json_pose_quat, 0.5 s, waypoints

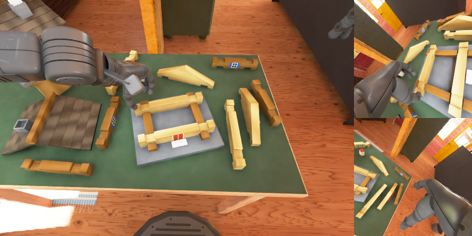R 386 -263 296, 0 0 -100, 100 0 0, 96, tips 15 -12 123, 24 105 124, 6 106 125, -10 40 67, -22 39 60. L 470 108 90, 1 -1 -100, -89 46 -1, 48, tips 15 -15 124, 24 -79 125, 6 -79 126, -10 -40 66, -22 -39 59. Base. Camera 162 1 457, 55 2 -83, 2 -100 0
{"right": {"position": [0.386, -0.263, 0.296], "rotation": [0.001, -0.707, -0.707, 0.000], "gripper": 0.096, "thumb": [0.015, -0.012, 0.123], "index": [0.024, 0.105, 0.124], "middle": [0.006, 0.106, 0.125], "ring": [-0.010, 0.040, 0.067], "little": [-0.022, 0.039, 0.060]}, "left": {"position": [0.470, 0.108, 0.090], "rotation": [0.001, -0.518, 0.855, -0.005], "gripper": 0.048, "thumb": [0.015, -0.015, 0.124], "index": [0.024, -0.079, 0.125], "middle": [0.006, -0.079, 0.126], "ring": [-0.010, -0.040, 0.066], "little": [-0.022, -0.039, 0.059]}, "base": [0.000, 0.000, 0.000]}

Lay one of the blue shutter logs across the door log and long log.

{"right": {"position": [0.386, -0.262, 0.296], "index": [0.023, 0.106, 0.124], "ring": [-0.010, 0.041, 0.066]}, "left": {"position": [0.454, 0.158, 0.083], "rotation": [-0.002, -0.242, 0.970, -0.002], "index": [0.024, -0.078, 0.125], "little": [-0.021, -0.039, 0.059]}}
